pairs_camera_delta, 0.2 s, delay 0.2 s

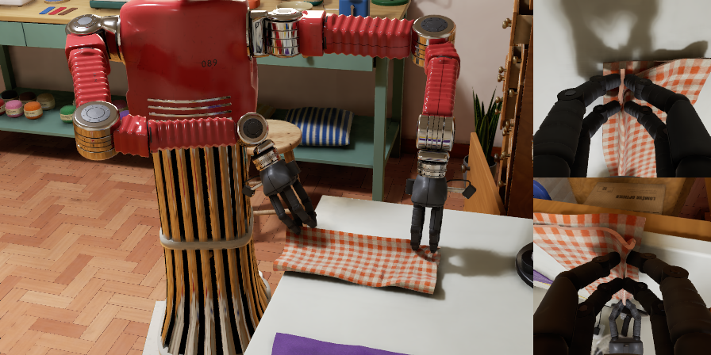R 82 102 1617, 50 87 3, 32 -21 92, 2, tips 18 -8 147, 18 10 148, -18 5 149, -18 -5 149. L 331 139 1544, -4 97 23, -32 21 -93, 0, tips 19 8 146, 18 -8 147, -18 -8 148, -18 10 147. Camera 1699, -4 -88 -47

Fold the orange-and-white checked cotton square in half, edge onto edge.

R: position x=-1 y=+1 z=+1 rotation rx=+0.7 ry=+0.0 rz=+0.0 grip=-2 thumb thumb_x=+0 thumb_y=+12 thumb_z=-5 index index_x=+0 index_y=-21 index_z=-10 middle middle_x=+0 middle_y=-23 middle_z=-12 ring ring_x=+0 ring_y=+23 ring_z=-12 | L: position x=+1 y=+1 z=+0 rotation rx=+0.3 ry=+0.1 rz=-0.2 grip=-1 thumb thumb_x=+0 thumb_y=-12 thumb_z=-5 index index_x=+0 index_y=+20 index_z=-10 middle middle_x=+0 middle_y=+20 middle_z=-10 ring ring_x=+0 ring_y=-19 ring_z=-8
